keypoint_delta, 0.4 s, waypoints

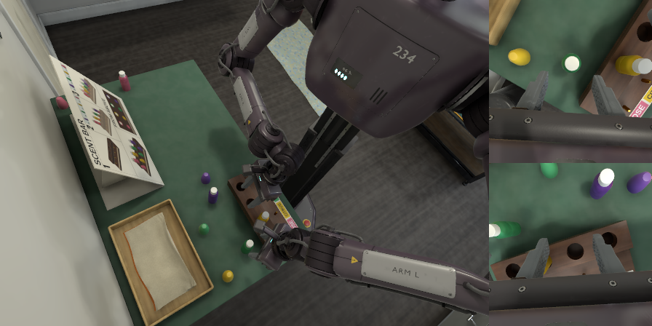R 134 774 317, -33 94 -11, -29 1 96, 56. L 164 789 169, -28 94 18, 53 0 85, 56. Base. Camera 909, 13 87 48, 99 -15 0

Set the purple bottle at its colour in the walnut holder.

R420514533494501504501500506 L501500500499500501499500501 B500500500
